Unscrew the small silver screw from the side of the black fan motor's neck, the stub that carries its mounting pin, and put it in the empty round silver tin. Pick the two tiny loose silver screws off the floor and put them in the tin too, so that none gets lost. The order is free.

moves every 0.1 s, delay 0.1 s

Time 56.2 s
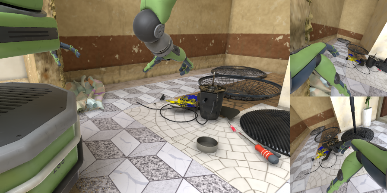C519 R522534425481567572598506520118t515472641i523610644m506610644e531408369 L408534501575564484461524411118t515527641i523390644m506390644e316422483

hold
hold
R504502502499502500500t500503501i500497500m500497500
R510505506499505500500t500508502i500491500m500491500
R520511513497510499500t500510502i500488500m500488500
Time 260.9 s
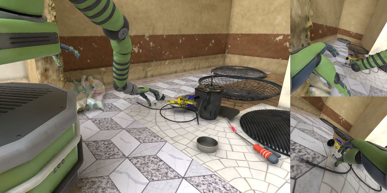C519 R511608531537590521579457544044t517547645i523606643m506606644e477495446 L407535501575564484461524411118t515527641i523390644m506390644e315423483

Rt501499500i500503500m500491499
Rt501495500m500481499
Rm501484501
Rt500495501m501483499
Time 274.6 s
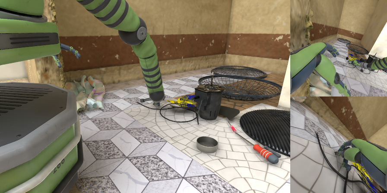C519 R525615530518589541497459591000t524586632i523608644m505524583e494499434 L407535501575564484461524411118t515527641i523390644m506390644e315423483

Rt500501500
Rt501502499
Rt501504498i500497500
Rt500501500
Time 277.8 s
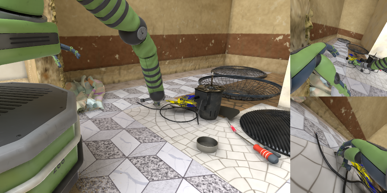C519 R525614530518589542497458591000t525585632i525598644m505524583e494499434 L408535501575564484461524411118t515527641i523390644m506390644e315423483

Rt499504497i497495500
Rt500508496i495496500
R499500499t501505498i495496500
Rt502502499
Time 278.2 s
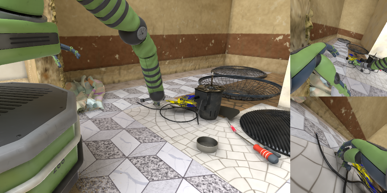C519 R525614530518589542497458591000t522584632i524598644m505524583e494499434 L407535501575564484461524411118t515527641i523390644m506390644e315423483

R500498500
R500497500
hold
R499496500
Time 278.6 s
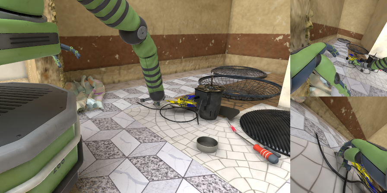C519 R525614530518589542497458591000t524585632i520598644m505524583e494498434 L408535501575564484461524411118t515527641i523390644m506390644e315423483

R500496500
R500495500t500501500i505500500
R500494500t500503498i505501500
R500492500t500504497i505502500
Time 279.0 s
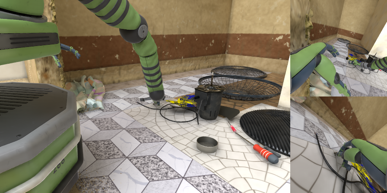C519 R525613530518589541497459591000t524585633i520597644m505524583e495497434 L408535501575564484461524411118t515527641i523390644m506390644e315423483

R500491500t500502499i503501500
R500490500i500501500
R500488500t500498501i498499500
Rt500497502
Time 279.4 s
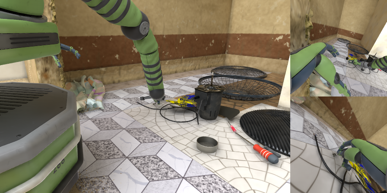C519 R525612530518589541497459591000t524587631i526599644m505524583e496494435 L407535501575564484461524411118t515527641i523390644m506390644e315423483

hold
Rt500499501
Rt500499500
Rt500499500i500505500
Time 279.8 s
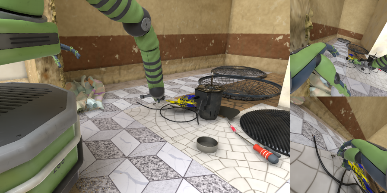C519 R525609530518589541497459591000t524584633i523598644m505524583e497491436 L407535501575564484461524411118t515527641i523390644m506390644e315423483

Rt500499501i500506500
Rt500502499
Rt500502499i500504500
Rt499500500i500504500
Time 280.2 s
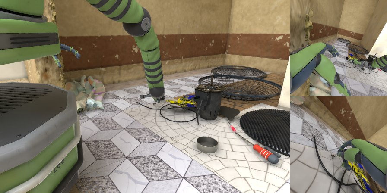C519 R525609530518589541497459591000t524584633i523603644m505524583e497491436 L408535501575564484461524411118t515527641i523390644m506390644e315423483

Rt500499501
hold
hold
Rt500499501
Rt500499500
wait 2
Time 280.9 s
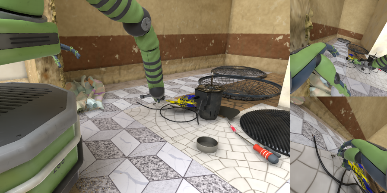C519 R525609530518589541497459591000t524584633i523607644m505524583e497491436 L408535501575564484461524411118t515527641i523390644m506390644e315423483

R499499500500502502500t500502499
R498500499501504504500t500503499
R496501499501508508500
R494502498502511512500t500500501
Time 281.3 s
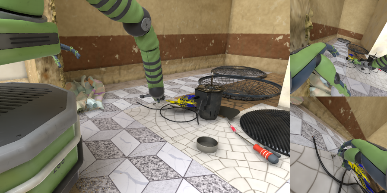C519 R525610530516590541500458591000t524586632i523607644m505524583e497491436 L408535501575564484461524411118t515527641i523390644m506390644e315423483

R492503498502513514500
R492504498503514514500t500498501
R493506498502511512500t500498501
R495507498502508508500t500499501
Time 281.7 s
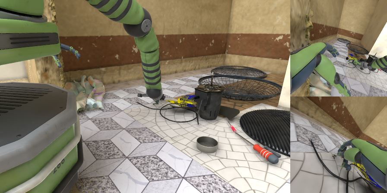C519 R522611530509590542518457589000t524585632i523607644m505524583e498492435 L407535501575564484461524411118t515527641i523390644m506390644e315423483

R498507499501505505500t500501500
R499505500
Rt500501500
Rt500499501
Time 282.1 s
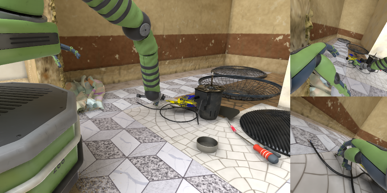C519 R521613529506590542525458587000t524585632i523607644m505524583e497495434 L407535501575564484461524411118t515527641i523390644m506390644e315423483

Rt500499501
Rt500499501
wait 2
R498500500
R497501500t500501500
R497502500
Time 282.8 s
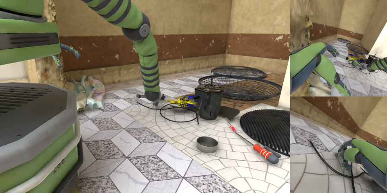C519 R521614529506590542526458587000t524583633i523607644m505524583e497495434 L408535501575564484461524411118t515527641i523390644m506390644e315423483

R498503501
R499503500
hold
R500501500
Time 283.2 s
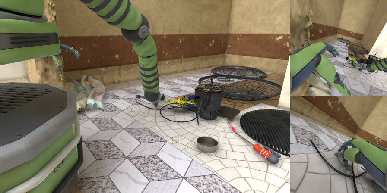C519 R520615530506590542526458587000t524584633i523607644m505524583e496497433 L407535501575564484461524411118t515527641i523390644m506390644e315423483

R500500500t500501500
Rt500502499
Rt500499500
Rt499494503
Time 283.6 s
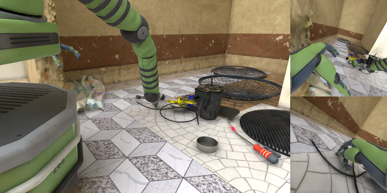C519 R520615529506590542526458587000t524585632i523607644m505524583e495498433 L407535501575564484461524411118t515527641i523390644m506390644e315423483

Rt499495503
Rt500501499
Rt501506496
Rt502508495i500494501
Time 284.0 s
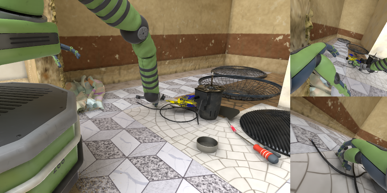C519 R520615530506590542526458587000t524584633i523607644m505524583e495498433 L407535501575564484461524411118t515527641i523390644m506390644e315423483

Rt501503499
Rt500498502
Rt499494504i500495500
Rt498493504i500495500
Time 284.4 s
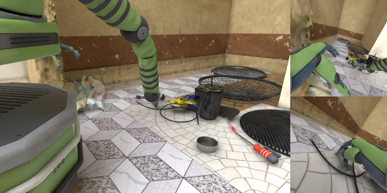C519 R520615530506590542526458587000t525589630i523604644m505524583e495498433 L407535501575564484461524411118t515527641i523390644m506390644e315423483

Rt498493504i500494500
Rt498494503i499494500
Rt499499501i499493500
Rt500503498i499493500
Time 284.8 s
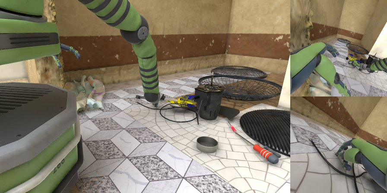C519 R520615530506590543526457587000t523583633i523600644m505524583e495498433 L407535501575564484461524411118t515527641i523390644m506390644e315423483

Rt501505497i499492500
Rt502507496
Rt501503498i500493500
Rt500499501
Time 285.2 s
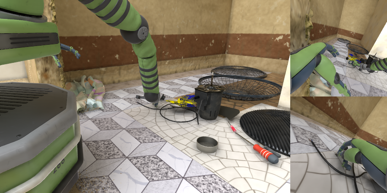C519 R520615530506590543526457587000t524587631i523598644m505524583e495498433 L407535501575564484461524411118t515527641i523390644m506390644e315423483

Rt499497502i500494501
Ri500495501
Rt500497502i500496502
R500499499t500498501i500498501
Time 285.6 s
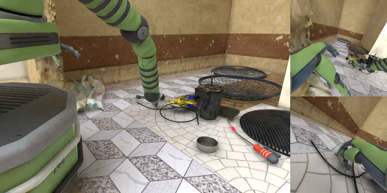C519 R520615530506590543526457587000t524586632i523597644m505524583e495498433 L407535501575564484461524411118t515527641i523390644m506390644e315423483

R500497499i500499501
R500494499i499500500
R499491499t500501500i499501499
R499488500i499503498
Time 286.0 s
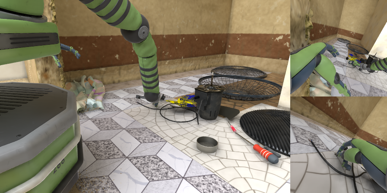C519 R520615530506590543526457587000t524584633i523597645m505524583e496497433 L408535501575564484461524411118t515527641i523390644m506390644e315423483

R500487500i500501499
Rt500499501
R500494500t500499501
hold
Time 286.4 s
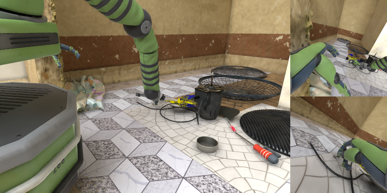C519 R520611529506590542526458587000t524585632i523598643m505524583e498492434 L407535501575564484461524411118t515527641i523390644m506390644e315423483

Rt500499500
hold
Rt499500500
Rt499498501i500505500
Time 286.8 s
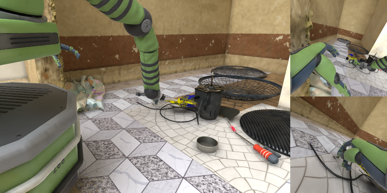C519 R520611530506590542526458587000t524584633i523598644m505524583e498492435 L407535501575564484461524411118t515527641i523390644m506390644e315423483

hold
Rt500498501i500505500
Rt500500501i500504500
Ri500504500
Rt500500501i500504500
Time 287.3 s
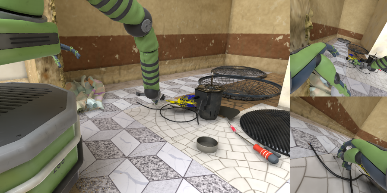C519 R520611530506590542526458587000t523581634i523604644m505524583e498492435 L407535501575564484461524411118t515527641i523390644m506390644e315423483

Rt500498501i500503500
Rt500499500i500502500
hold
Rt500501500
